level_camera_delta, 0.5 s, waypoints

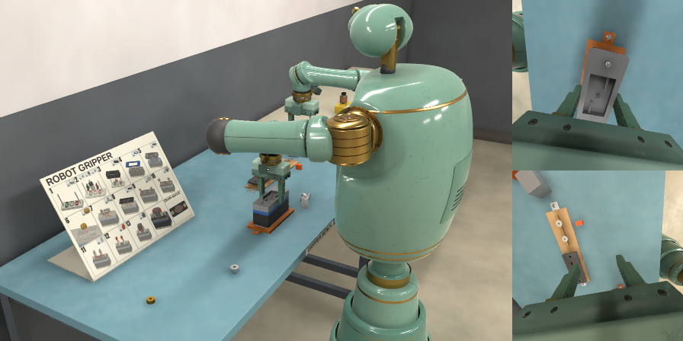R 149 663 1797, 0 100 1, 86 1 -51, 66. L 34 767 1498, 1 100 0, -86 1 51, 56. Base. Camera 845, -1 41 91, 100 2 0

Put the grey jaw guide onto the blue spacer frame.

R500500500 L500500499500500500515 B500500500
